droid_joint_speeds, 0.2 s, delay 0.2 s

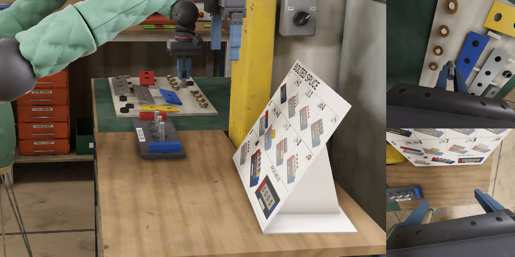R joints 161 73 -134 87 -74 116 -170, 605 -713 331, 0 0 -100, 0 -100 0, 110. L joints 127 31 -121 105 -62 74 -27, 739 78 87, 0 0 -100, -100 -3 0, 15. Torso joints 478. Camera 164 -1978 581, 27 91 -30, 96 -28 3

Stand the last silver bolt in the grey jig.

[0.00, 0.00, 0.00, 0.01, 0.00, 0.00, 0.00, 0.00, 0.01, -0.27, 0.12, 0.08, 0.09, -0.10, 0.22, 1.00, 0.004]
